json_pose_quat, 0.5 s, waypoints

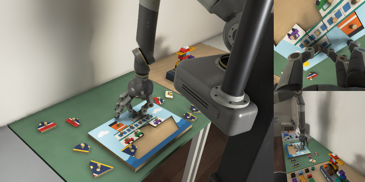R 448 103 48, 0 -1 -100, 38 93 0, 7, tips 0 -16 175, 30 96 176, 0 14 178, -30 94 176. Base. Camera -436 630 782, 74 -43 -52, -45 -89 9
{"arm": {"position": [0.448, 0.103, 0.048], "rotation": [0.003, 0.192, 0.981, -0.003], "gripper": 0.007, "thumb": [0.000, -0.016, 0.175], "index": [0.030, 0.096, 0.176], "middle": [0.000, 0.014, 0.178], "ring": [-0.030, 0.094, 0.176]}, "base": [0.000, 0.000, 0.000]}

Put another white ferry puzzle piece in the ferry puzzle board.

{"arm": {"position": [0.448, 0.103, 0.046], "gripper": 0.012, "thumb": [0.000, -0.019, 0.176], "index": [0.030, 0.095, 0.176], "middle": [0.000, 0.017, 0.178]}}
